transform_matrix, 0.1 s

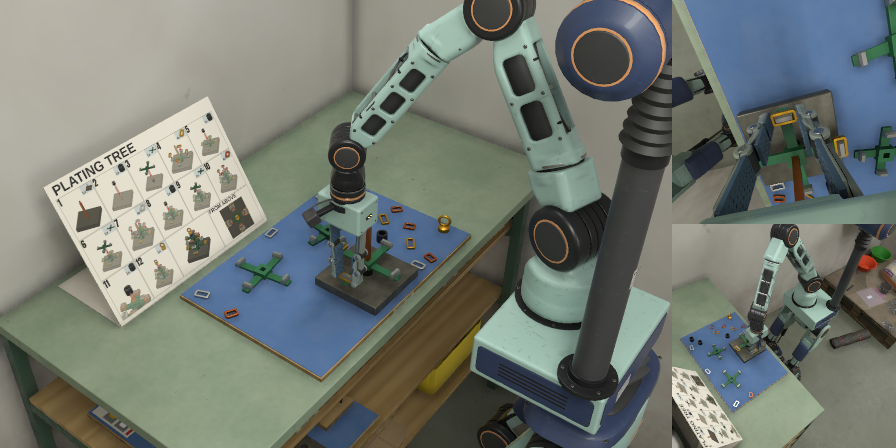R 425 64 82, 0 0 -100, 100 0 0, 33. Base. Camera -315 1052 1156, 48 -62 -61, -79 -61 0
matrix: 0.002 1.000 0.000 0.425 1.000 -0.002 0.001 0.064 0.001 0.000 -1.000 0.082; gripper: 0.033
base: 0.000 0.000 0.000

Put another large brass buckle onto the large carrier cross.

matrix: 0.003 1.000 0.000 0.425 1.000 -0.003 0.001 0.064 0.001 0.000 -1.000 0.082; gripper: 0.046
